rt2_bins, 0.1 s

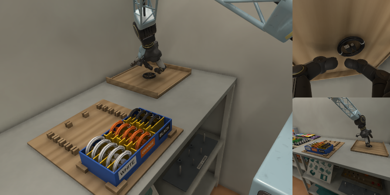R 848 -311 915, 21 -40 -89, 98 11 18, 13, tips 0 -19 158, 30 125 157, 0 17 160, -30 125 157. Base. Camera 136 476 1339, 62 -62 -49, -73 -68 -5

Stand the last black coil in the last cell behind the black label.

0 128 127 123 134 131 131 233 128 128 128 128 128 128 128 128 128 128 128 128 128 128 128
